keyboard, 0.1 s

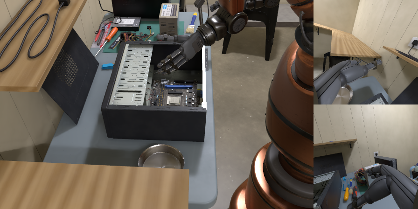R 239 694 1284, -73 44 -52, -64 -17 75, 81, tips 13 -10 103, 18 89 104, 3 90 105, -11 90 102. L -8 541 785, -89 38 24, 23 -6 97, 58, tips 66 -42 89, 21 -112 91, 3 -113 98, -12 -106 95. Camera 907, -3 69 72, 100 5 0

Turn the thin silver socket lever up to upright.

L> x33 thumb -1 -1 0 index 0 1 1
